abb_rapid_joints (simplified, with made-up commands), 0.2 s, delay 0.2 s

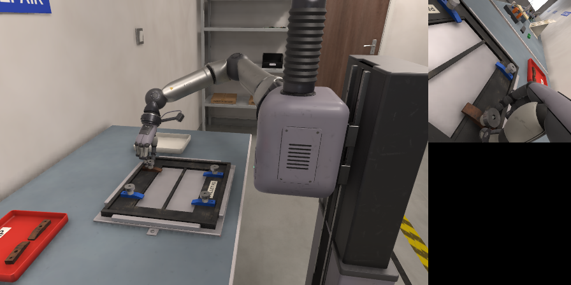R joints 121 63 44 101 137 52 110, 457 -184 42, 0 0 -100, 12 99 0, 20, tips 12 17 104, 12 62 105, 5 36 62, -9 33 55. Torso joints 706. Base. Camera 124 589 458, 15 -91 -40, -99 -16 0
MoveAbsJ [121.5,63.0,44.2,101.4,137.3,52.3,109.8], v10, fine, tool0;
g_MoveTo 19.7;
Set_thumb [12.2,16.7,104.3];
Set_index [12.4,61.6,105.4];
Set_middle [5.3,36.4,62.4];
Set_ring [-8.7,33.4,55.5];
Set_torso [706.5];
Set_base [0.0,0.0,0.0];

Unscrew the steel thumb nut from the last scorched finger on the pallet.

MoveAbsJ [120.2,62.2,45.4,99.7,138.8,54.8,105.8], v40, fine, tool0;
g_MoveTo 9.0;
Set_thumb [12.2,24.0,104.4];
Set_index [12.5,53.2,105.4];
Set_middle [5.3,36.2,62.3];
Set_ring [-8.7,33.4,55.6];
